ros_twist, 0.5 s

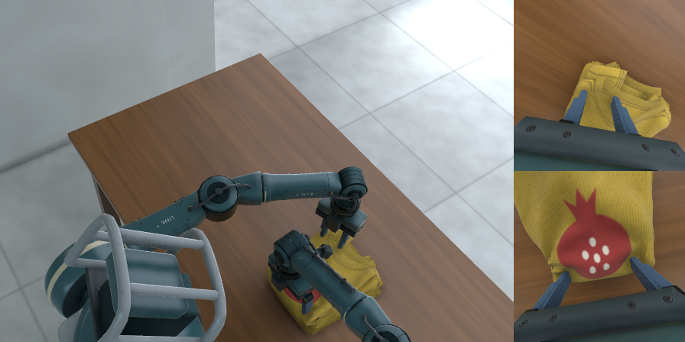R 408 -24 864, 9 -1 -100, -10 -99 0, 104. L 587 8 875, -8 1 -100, 17 -98 -3, 42. Base. Camera -134 -429 2132, 45 44 -78, 74 -67 4

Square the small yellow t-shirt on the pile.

right_twist: {linear: {x: 0.000, y: 0.000, z: 0.000}, angular: {x: 0.00, y: 0.00, z: 0.00}}
right_gripper: {position: 0.104}
left_twist: {linear: {x: 0.000, y: 0.006, z: -0.016}, angular: {x: -0.01, y: 0.00, z: 0.04}}
left_gripper: {position: 0.042}
cmd_vel: {linear: {x: 0.000, y: 0.000}, angular: {z: 0.000}}
